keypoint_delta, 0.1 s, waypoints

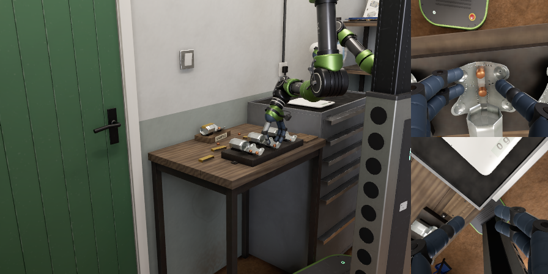R 559 273 1944, 0 100 0, 100 0 4, 39, tips 0 -29 145, 12 28 146, -12 28 146. L 284 496 1638, 0 100 0, -82 0 -57, 41, tips 0 30 145, 12 -29 146, -12 -27 145. Base. Camera 558, -1 28 96, 100 2 0

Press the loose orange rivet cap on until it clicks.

R499500500504501500495501500t500500500i500499500m500499500 L500490500496500498504500502t500496500i500504500m500501501 B500500500
